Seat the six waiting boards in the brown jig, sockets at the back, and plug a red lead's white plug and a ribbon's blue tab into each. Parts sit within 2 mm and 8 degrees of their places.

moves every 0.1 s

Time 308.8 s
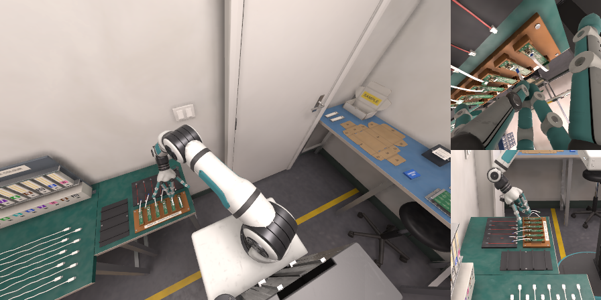C550 R424712344518576437526435429000t500495650i599468640m506505651r494505651l401468640e468594334

R501501497502500503500
R500502495504500505500
R500502494505500506500
R500502495505500505500
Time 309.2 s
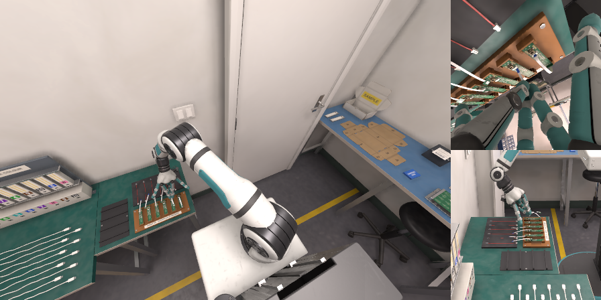C550 R423714342513579441530440426000t500495650i599468640m506505651r494505651l401468640e468590333

R500501496503500503500
R501500497
R501500498
R501500498
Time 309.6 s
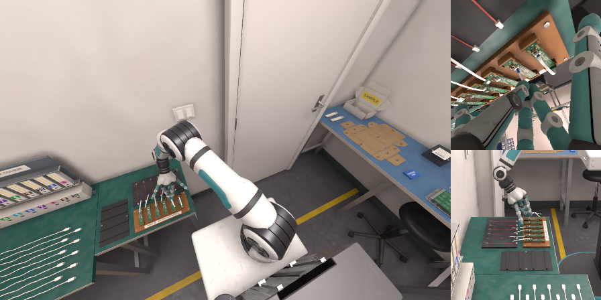C550 R423714341511581443531443424000t500495650i599468640m506505651r494505651l401468640e468588332

R501500498
R501500498
R501500498
R501500497
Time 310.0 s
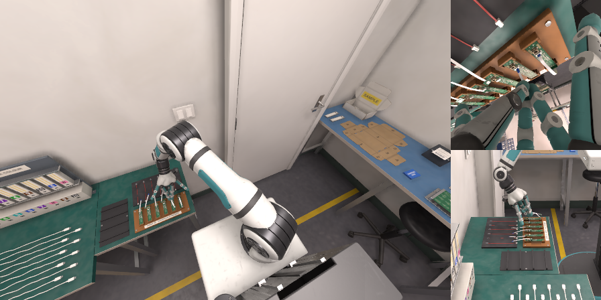C550 R423715341511581443531443424000t500495650i599468640m506505651r494505651l401468640e468588332

hold
R501500498
R501500498
R501500498
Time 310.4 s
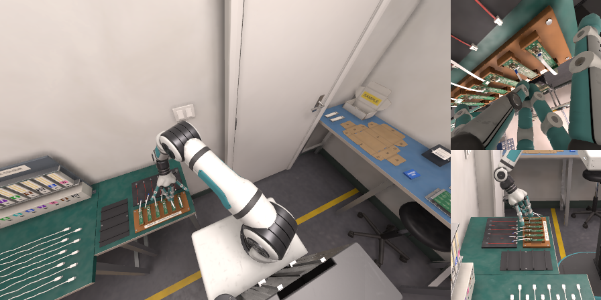C550 R423715340511581443531442424000t500495650i599468640m506505651r494505651l401468640e468588332

R502500499
hold
R503499500
R503499500
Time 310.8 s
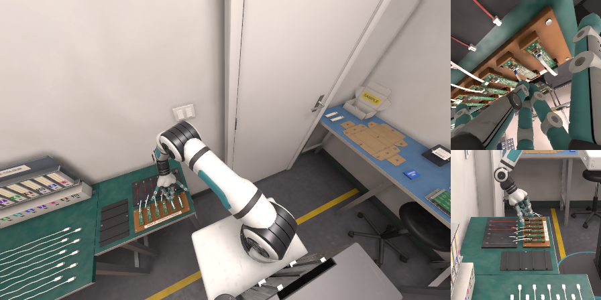C550 R423716340511581443531442424000t500495650i599468640m506505651r494505651l401468640e468588332

R501499501500501499500
R499499501501501497500
R498500500501500497500
R498499500500500497500
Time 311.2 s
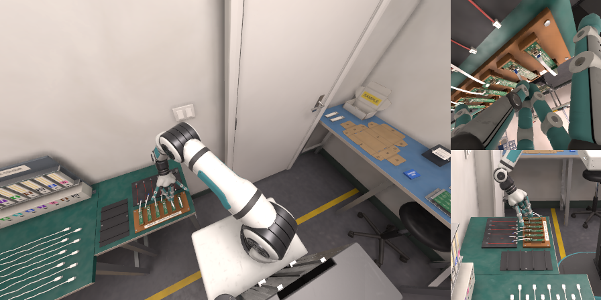C550 R423716340513581443529442424000t500495650i599468640m506505651r494505651l401468640e467589331

R500499500500500498500
hold
hold
hold
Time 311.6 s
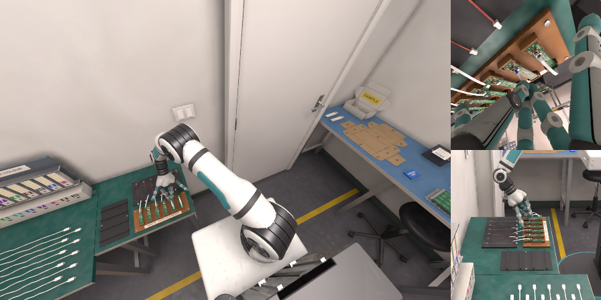C550 R422716340515581443527442424000t500495650i599468640m506505651r494505651l401468640e467590331

hold
hold
hold
hold
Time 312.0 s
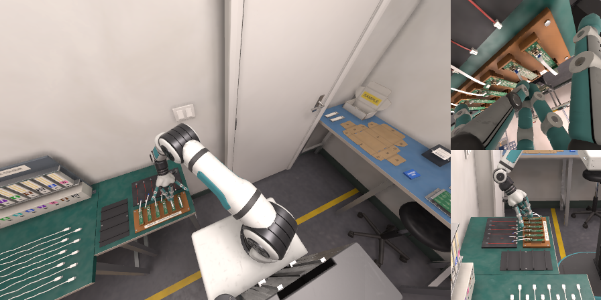C550 R422716340515581443527442424000t500495650i599468640m506505651r494505651l401468640e467590331

hold
hold
R501497500
R501496500
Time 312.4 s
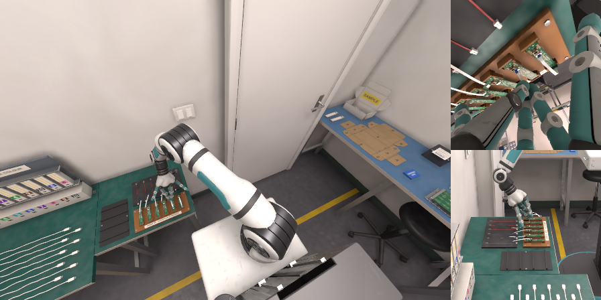C550 R422716340515581443527442424000t500495650i599468640m506505651r494505651l401468640e467590331

R501495500
R501495500
R501495500
R502496500
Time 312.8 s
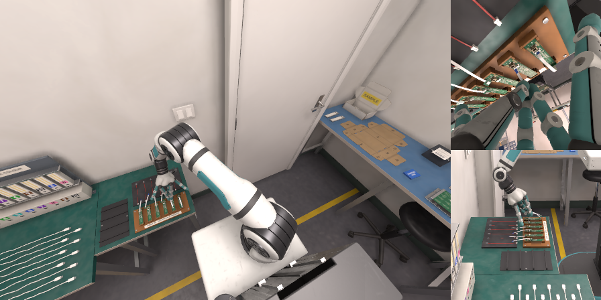C550 R422714341515581443527442424000t500495650i599468640m506505651r494505651l401468640e467589331

R503496502500500501500
R504497503500500502500
R504497504500500502500
R504497504499500502500
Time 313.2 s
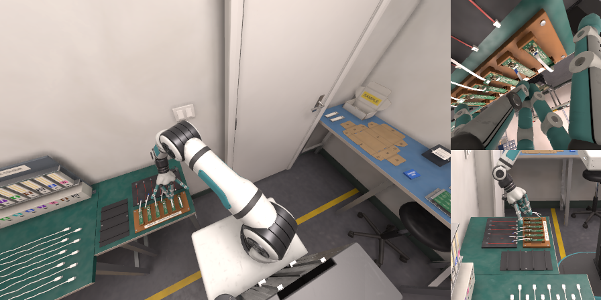C550 R423713342513581443529442424000t500495650i599468640m506505651r494505651l401468640e468588332

R504497504499500503500
R504498503500500503500
R503498502
hold
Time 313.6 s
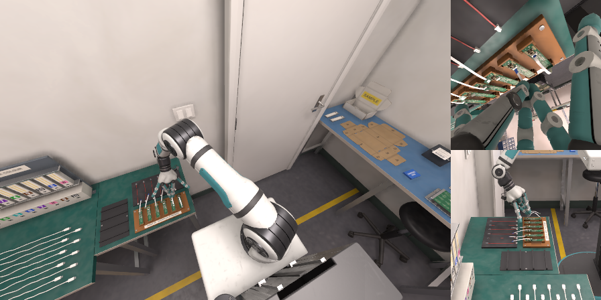C550 R424713343511581443531443424000t500495650i599468640m506505651r494505651l401468640e470587333

hold
hold
hold
hold
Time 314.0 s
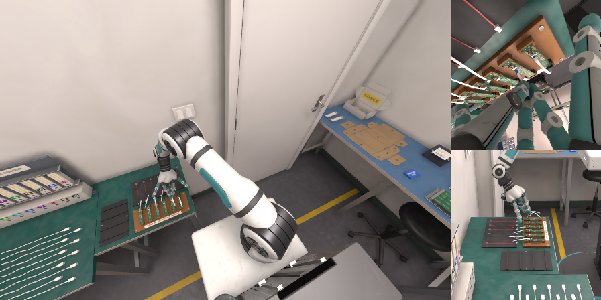C550 R424712344511581443531443424000t500495650i599468640m506505651r494505651l401468640e470587333

hold
hold
hold
hold
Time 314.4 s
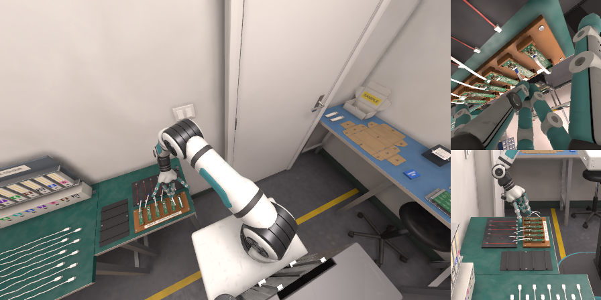C550 R424712344511581443531443424000t500495650i599468640m506505651r494505651l401468640e470587333

hold
hold
hold
hold
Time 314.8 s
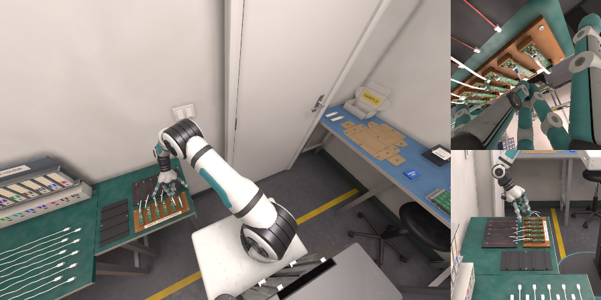C550 R424712344511581443531443424000t500495650i599468640m506505651r494505651l401468640e470587333

hold
R499498501505499501500
R497498504511499503500
R496498504516500504500
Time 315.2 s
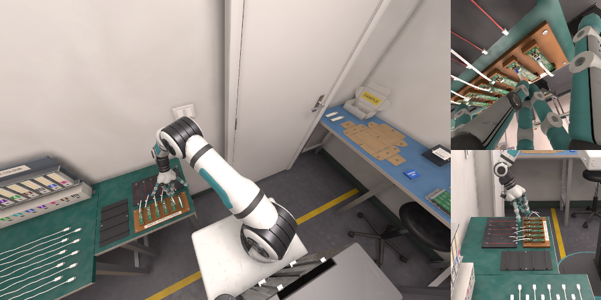C550 R423713345509587452533452418000t500495650i599468640m506505651r494505651l401468640e470583331

R497498503519500504500
R496498502520499505500
R496498502520499505500
R496499503521499505500
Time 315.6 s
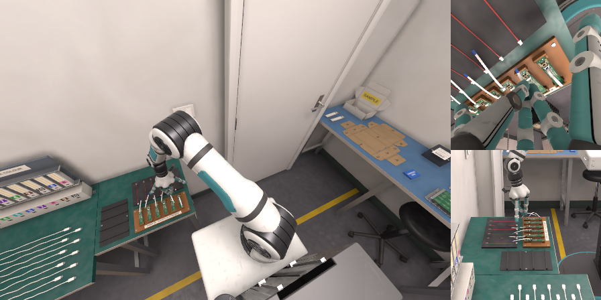C550 R421713348503598481536481409000t500495650i599468640m506505651r494505651l401468640e471572323

R496499503521499506500
R496499503520498506500
R496500503520498506500
R496502503517499505500
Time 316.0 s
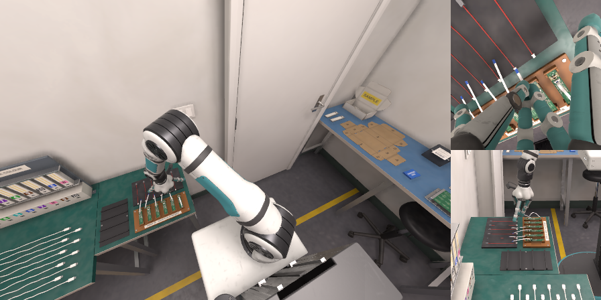C550 R418713350494599511539513409000t500495650i599468640m506505651r494505651l401468640e470566315

R497504503513499504500
R498506503509499503500
R499508503505499502500
R500508503
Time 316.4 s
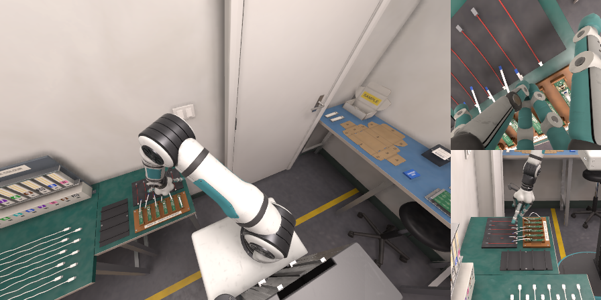C550 R417716352490597522539524411000t500495650i599468640m506505651r494505651l401468640e468567313

hold
R501500500
hold
hold
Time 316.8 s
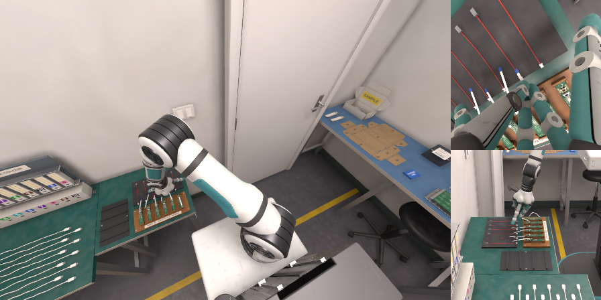C550 R416717352490597522539524411000t500495650i599468640m506505651r494505651l401468640e468568313

hold
hold
hold
hold
hold
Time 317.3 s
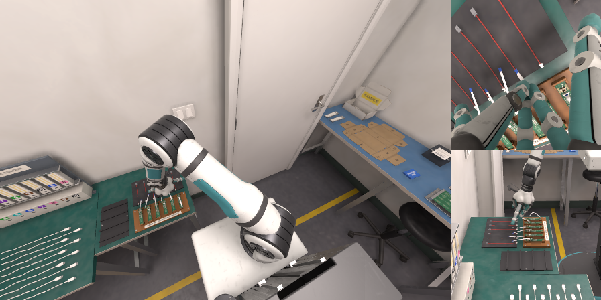C550 R416717352490597522539524411000t500495650i599468640m506505651r494505651l401468640e468568313

hold
hold
R501502500
R501505501
R500506502
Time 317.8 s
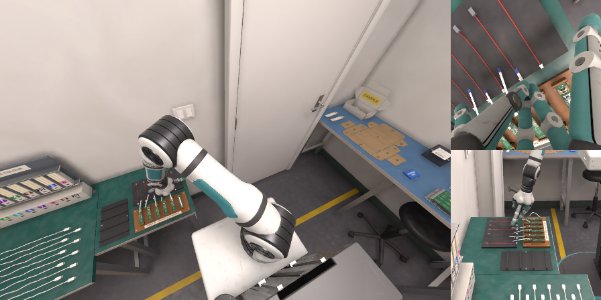C550 R416718352490597522539524411000t500495650i599468640m506505651r494505651l401468640e467569314

R500505502
R500505501
R501506501i507498495l496499497
R501506502t500505497m496496497r504497497
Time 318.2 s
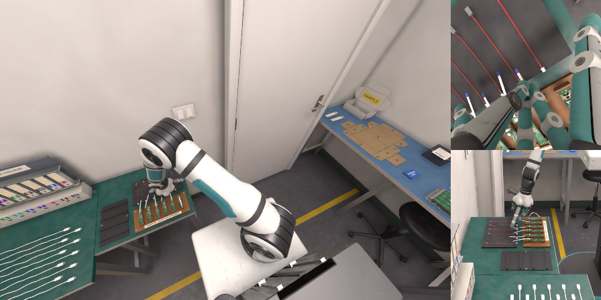C550 R416722353490597522539524411000t500495650i600468640m506505651r494505651l401468640e466572315

R500506502t500495499m501503498r497506500l490497492
Rt500493496i507497493m505509497r495509498l491497493
R501499500t500487498i507497494m507513498r495510495l487496489
R500489501t500490499i507498494m504508497r495509496
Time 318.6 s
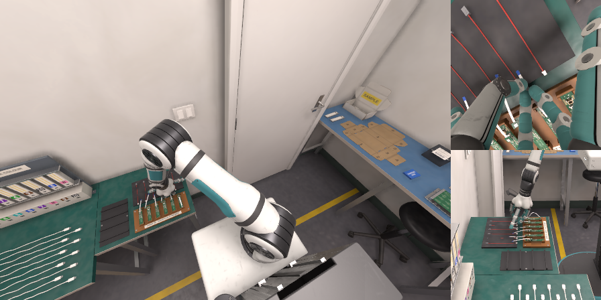C550 R416723354490597522539524411011t500488647i607465634m509511648r492510648l393465634e465573316

R500482503t500494500i507498494r497505499l494498495
R501487502i504499496m500500499r499502500
R501495500
Rr500499500
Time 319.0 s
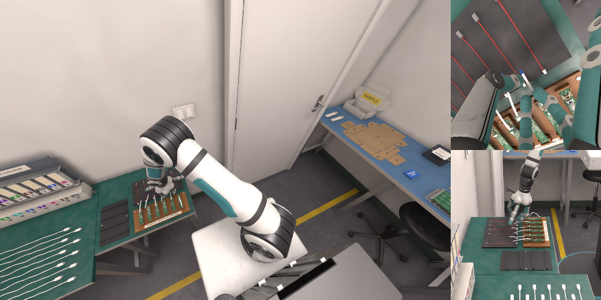C550 R415719355490597522539524411021t500482647i611464631m511515646r489515646l387463629e467570315

Ri503499497
R501501500
R501510499
R501518498i502499498
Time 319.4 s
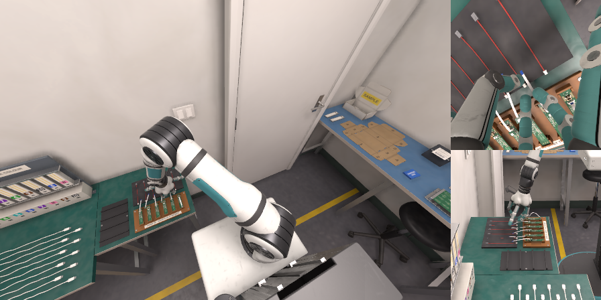C550 R415721355490597522539524411020t500482647i612464630m511515646r489514646l387463629e466572315

R500517498
R501511499
hold
hold
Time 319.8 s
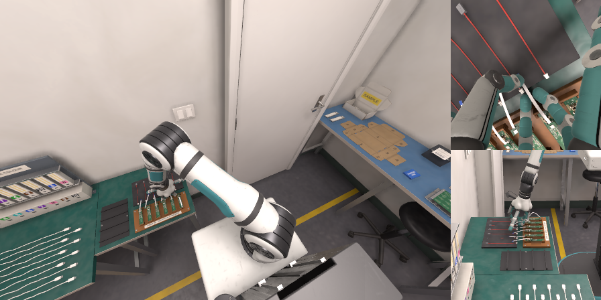C550 R415726354490597522539524411020t500482647i613463629m511515646r489514646l387463629e464576316

R501499500
Rt500502500m499499500r501499500
Rt500504500m497497500r503497500
Rt500504498i499501501m498498499r502498499l502501501
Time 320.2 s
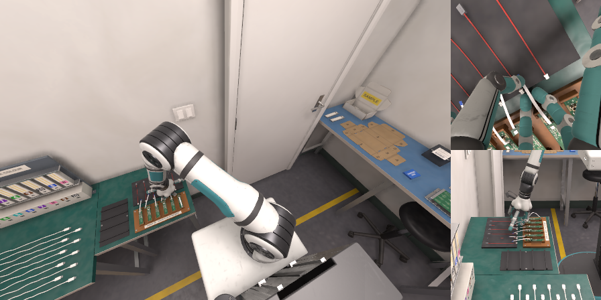C550 R415726354490597522539524411016t500485647i613463629m509513647r491513647l387463629e464576316

Rt500501500i499500500m500499500r501499500l500500499
R501498499m500499500l499500499
R501496499t500503499i500500499m498498499r502498499l500500501
R501493499t500501500i503499497m499500500r501499500l499500500
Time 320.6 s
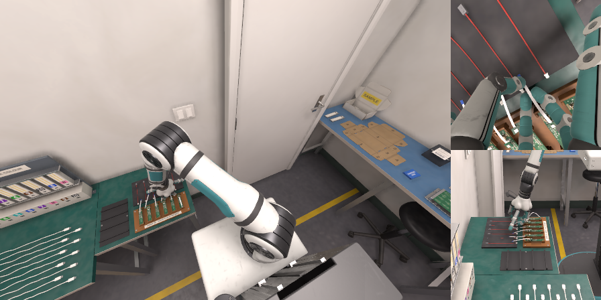C550 R415725354490597522539524411012t500487646i608465633m508512646r492512646l387463629e464575316

R502491499t500501500m499499500l501500501
R502491499t500502499i502499498m499498499r501498499l503501502
R501493500t500502500i504499496m499498500r501498500l500500499
R501495499t500504501m498497501r502497501l499499499
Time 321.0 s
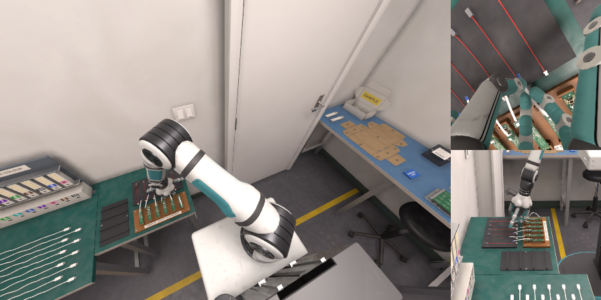C550 R415722354490597522539524411009t500488646i609465633m508510646r492510646l389464630e465573316

R502496499t500503501r502497501l498499498
R502496499t500504500m497496500r503496500
R501496499t500505500m496495500r505494501
R501495498t500505500m495494502r505494502
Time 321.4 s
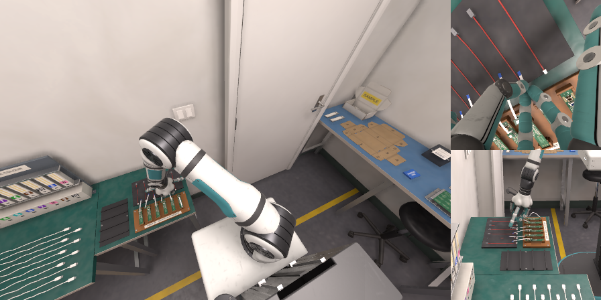C550 R415721354490597522539524411001t500493647i609465633m506507648r494507649l388463629e466572315

R501494499t500505500m495494501r506494500
R501493500t500507500m494493498r506493497
R501493500t500507499m495495497r505495497l500500501
R502493499t500508494i502499499m493492495r507492495l502501502
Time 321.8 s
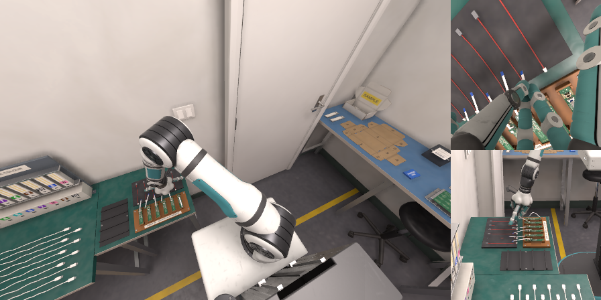C550 R415719354490597522539524411000t500496649i609465633m506505651r494505651l387463629e467570315

Rt500508494i499500501l505502505
Ri497501502l506502505
R501499500i496501503l506502505
Rt500507496i496501503l506502505
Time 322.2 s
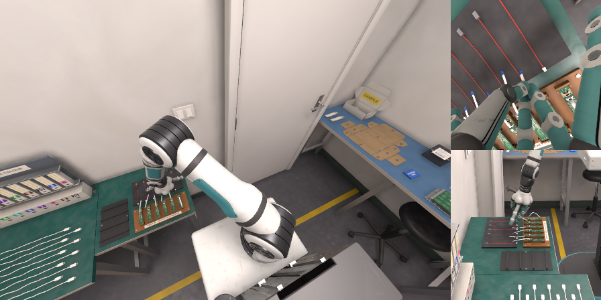C550 R415718354490597522539524411000t500495648i606465635m506505650r494505650l394465635e467569314

Ri494502504l506502505
Rl506502504
Ri495502503l504501502
Ri496501503l502501501
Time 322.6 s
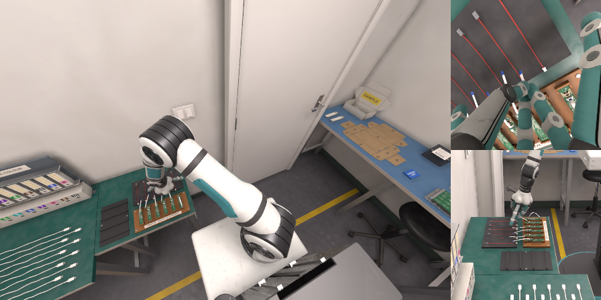C550 R415718354490597522539524411000t500495648i600467639m506504650r494505650l401468639e467569314

Ri497501502l502501501
hold
R502494498499500499500
R503486496497500498500l501500501
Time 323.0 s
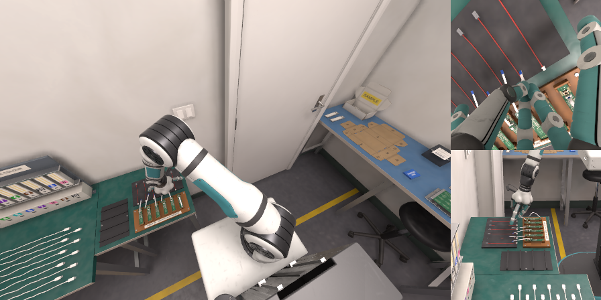C550 R416716353491597521539523411000t500495648i597468641m506504650r494505650l402468640e467569314

R503485496494500496500
R503491498489500493500
R502494499486499492500
R501496499484499490500
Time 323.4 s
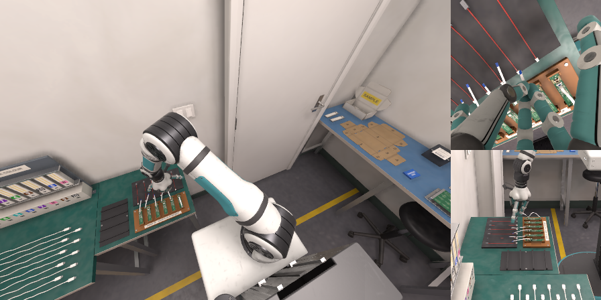C550 R417713352502600504541503409000t500495648i597468641m506504650r494505650l402468641e469568316

R501497499481500488500
R501497499480500488500
R502497499480500488500
R504498498480500488500
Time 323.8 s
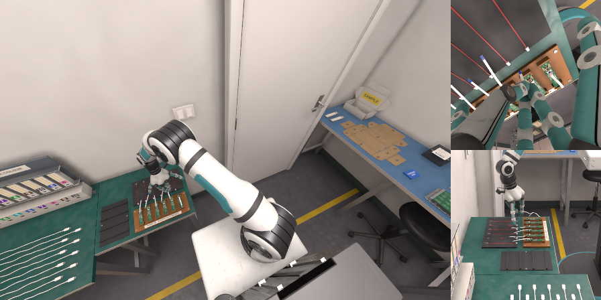C550 R417712351520594474539468413000t500495648i597468641m506504650r494505650l402468641e466580323

R504499497481500488500
R505499494485500490500
R507500490492500494500
R508501488496500497500
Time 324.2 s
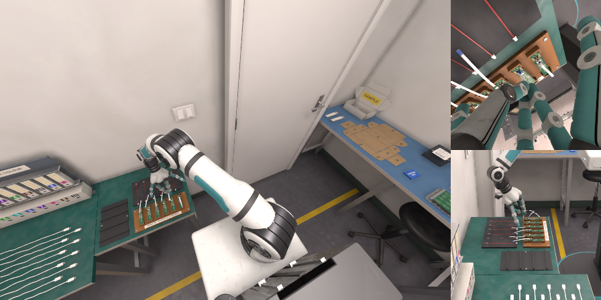C550 R419712348531585458534449421000t500495648i597468641m506504650r494505650l402468641e463592328

R508502487
R507502490
R504500495
hold
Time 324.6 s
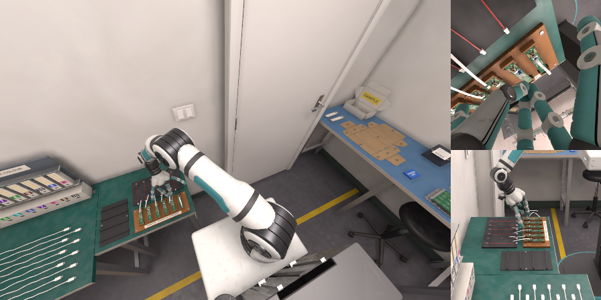C550 R421713344532584457533447422000t500495648i597468641m506504650r494505650l402468641e463591327

hold
hold
hold
hold
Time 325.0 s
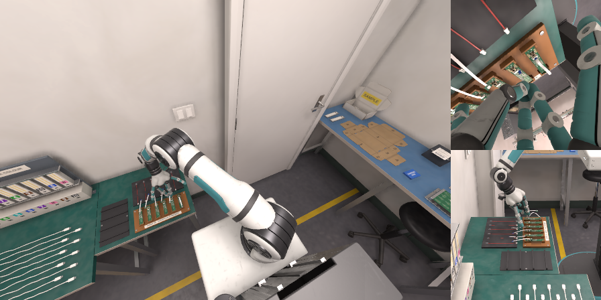C550 R421713344532584457533447422000t500495648i597468641m506504650r494505650l402468641e463591327

hold
R500500497501501500500
R498502495501501499500
R498502494501500498500
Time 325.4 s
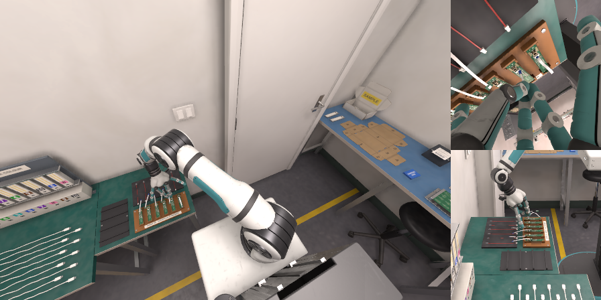C550 R421713343532584457532448421000t500495648i597468641m506504650r494505650l402468641e462591326

R499502495501500498500
R500501497
hold
R501499499
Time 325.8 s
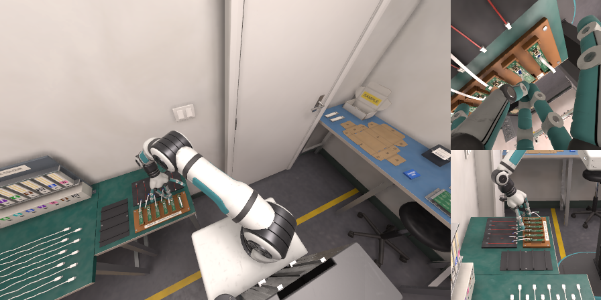C550 R420714342534584458531448421000t500495648i597468641m506504650r494505650l402468641e462593326

hold
hold
hold
hold
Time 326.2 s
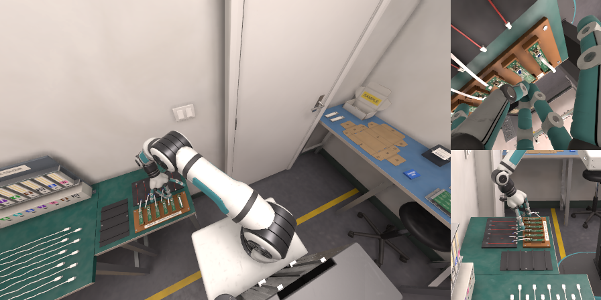C550 R420714342534584458531448421000t500495648i597468641m506504650r494505650l402468641e462593326

hold
hold
hold
hold
